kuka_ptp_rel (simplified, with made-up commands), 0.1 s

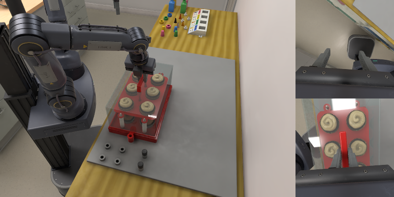R joints -4 2 -2 104 -7 67 -57, 401 -228 204, 13 23 -97, 87 -50 0, 16. L joints -28 2 -32 89 -19 88 -4, 382 333 264, 0 0 -100, 0 -100 0, 75. Torso joints 510. Base. Camera 252 -899 800, 17 67 -72, 97 -25 0

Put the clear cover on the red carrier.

R: PTP_REL {A1 0.01, A2 0.14, A3 0.00, A4 0.07, A5 0.01, A6 -0.18, A7 -0.02}
R: GRIP(41.6)
